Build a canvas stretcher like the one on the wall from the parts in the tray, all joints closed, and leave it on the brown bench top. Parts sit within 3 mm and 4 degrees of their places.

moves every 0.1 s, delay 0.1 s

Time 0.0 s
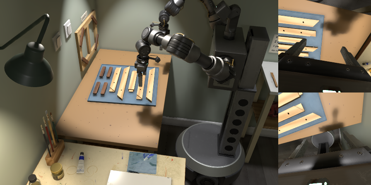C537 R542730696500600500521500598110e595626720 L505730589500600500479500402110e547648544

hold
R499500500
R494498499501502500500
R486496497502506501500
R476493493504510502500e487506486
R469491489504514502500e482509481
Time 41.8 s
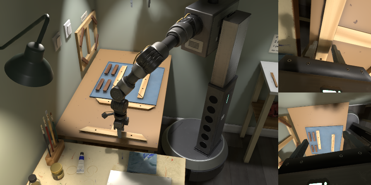C537 R503672732500600500600500498110e571601728 L475775527500600500519500598046e515654527

L509476531500488500500
L514487545500483500500
L516495555500479499500
L517498560500477499500
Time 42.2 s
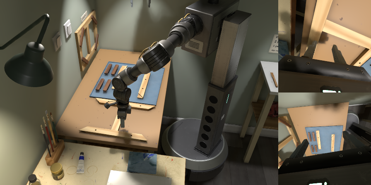C537 R503672732500600500600500498110e571601728 L480766542500600499499501600050e518652525

L518500562500477500500e487510507
L519500561501477500500
L518500561501476500500
L518500561500476500500
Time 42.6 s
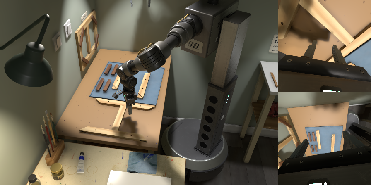C537 R503672732500600500600500498110e571602727 L487766569500600500465500594050e510657530

L518500560500476499500
L518500561501476499500
L518501561501476500500
L519501560500476500500e456521554
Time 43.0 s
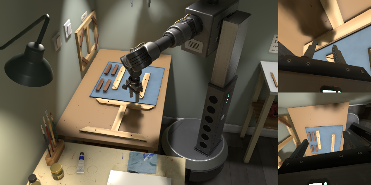C537 R503672732500600500600500498110e571601727 L495766595500600500435500576050e493665546

L519502562500476500500
L518504562500476500500
L518507560500476499500
L518507559500477500500
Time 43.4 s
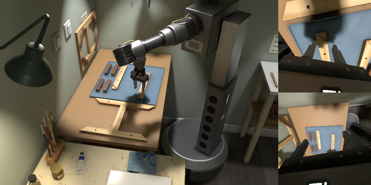C537 R503672732500600500600500498110e571601728 L503768621500600500412500548050e476675576

L516506552500480500500e483511572
L513505541501484500500e489500559
L509503526500489500500
L505501513500494500500
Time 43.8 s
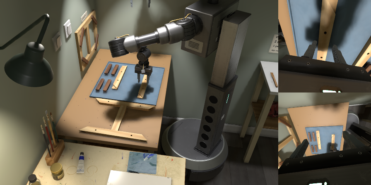C537 R503672733500600500600500498110e571601727 L509770642500600500403500523050e471678602

hold
L500501500
hold
hold
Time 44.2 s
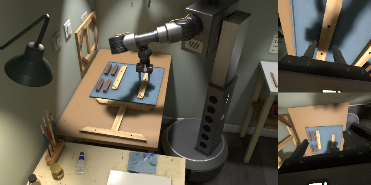C537 R503672732500600500600500498110e571601727 L509771643500600500402500520050e471678603

hold
L500501500
L500504500
L500510501
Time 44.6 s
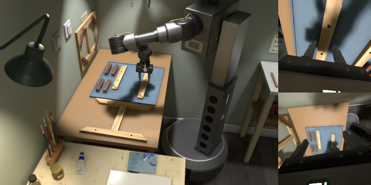C537 R503672732500600500600500498110e571601727 L509771644500600500402500520050e471679603

L500516501
L501518501
L501517500
L500512500
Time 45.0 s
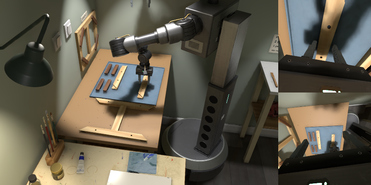C537 R503672732500600500600500498110e571601727 L509778644500600500402500520050e472684603

L500507500500500500460
L500502500500500499460
L501500500500500499460
L500500500500500500460
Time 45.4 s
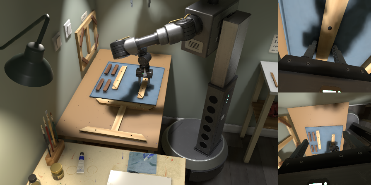C537 R503672732500600500600500498110e571601727 L509780644501600500402501520040e473685602

L500500500500500501490
L500500500500500500490
L501499500500500500490
L500497500
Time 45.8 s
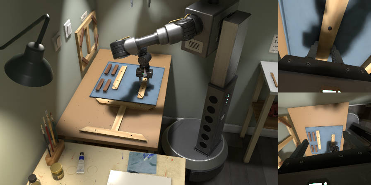C537 R503672732500600500600500498110e571601727 L509780644501600500402501520039e473685602

L500492500
L500482499
L499473496
L497471486e496478486
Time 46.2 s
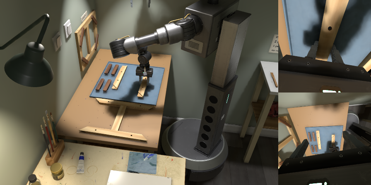C537 R503672732500600500600500498110e571601727 L509775643500600500402500520039e472681602

L495475473e498477470
L494485458
L493493446
L495498440
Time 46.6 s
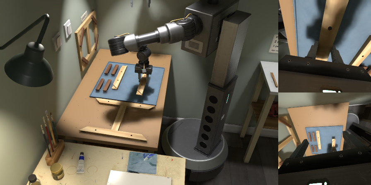C537 R503672733500600500600500498110e571602727 L507766630500600500402500520039e474673581

L498499439
L501499439
L505500439
L508500441
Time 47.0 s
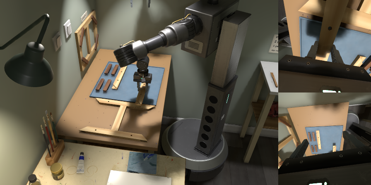C537 R503672732500600500600500498110e571602727 L507766603500600500402500520039e491667549

L511499441
L514499441
L517500442e559473458
L521501443e561476465
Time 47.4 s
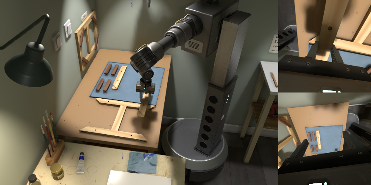C537 R503672732500600500600500498110e571601727 L512766578500600500402500520039e515655527

L524504445e559479472
L525510449e549487481
L523516458e535494488
L516521472e518507494
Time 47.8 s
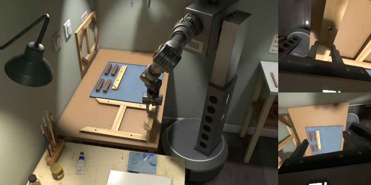C537 R503672732500600500600500498110e571602727 L522770555500600500402500520039e536649518

L509524484e503513498
L503523493e488514503
L500518498e463506513
L500511501e459501516
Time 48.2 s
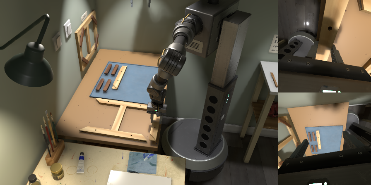C537 R503672732500600500600500498110e571602727 L526779548500600500402500520039e530654520

L501506502e476501510
L501502501500499500500e491500504
Le498501501
hold
